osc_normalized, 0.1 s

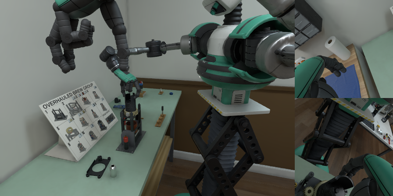R 414 -113 261, 1 0 -100, -89 46 -1, 46, tips 15 16 124, 24 76 125, 7 77 125, -10 43 56, -22 42 51. L 459 416 504, 0 -1 -100, -98 18 0, 80, tips 15 1 124, 24 -94 126, 7 -95 126, -10 -40 66, -22 -39 59. Base. Camera 397 722 551, -8 -94 -35, -100 9 -2

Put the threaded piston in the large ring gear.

[-0.002, 0.000, -0.024, 0.000, 0.000, 0.000, 0.35, 0.000, 0.000, 0.000, 0.000, 0.000, 0.000, 0.000, 0.000, 0.000, 0.000, 0.000, 0.000, 0.000, 0.000, 0.000, 0.000, 0.000, 0.000, 0.000, 0.000, 0.000, -0.68, 0.000, 0.000, 0.000, 0.000, 0.000, 0.000, 0.000, 0.000, 0.000, 0.000, 0.000, 0.000, 0.000, 0.000, 0.000, 0.000, 0.000, 0.000]
